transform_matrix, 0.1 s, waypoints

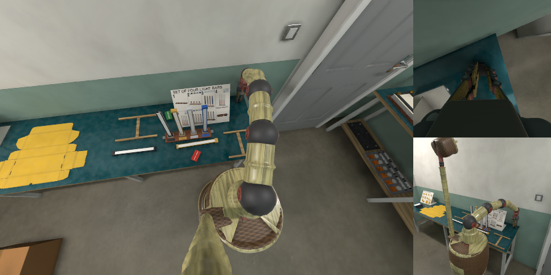R 818 -229 765, 4 -2 -100, -33 -94 0, 19. Base. Head -9 64. Camera 43 179 1722, 42 -6 -90, -15 -99 0
matrix: 0.942 -0.332 0.044 0.818 -0.332 -0.943 -0.016 -0.229 0.047 0.000 -0.999 0.765; gripper: 0.019
base: 0.000 0.000 0.000
head: -0.151 1.121

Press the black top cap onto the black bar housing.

matrix: 0.938 -0.344 0.047 0.818 -0.343 -0.939 -0.018 -0.229 0.050 0.001 -0.999 0.766; gripper: 0.009
base: 0.000 -0.001 0.000
head: -0.141 1.122
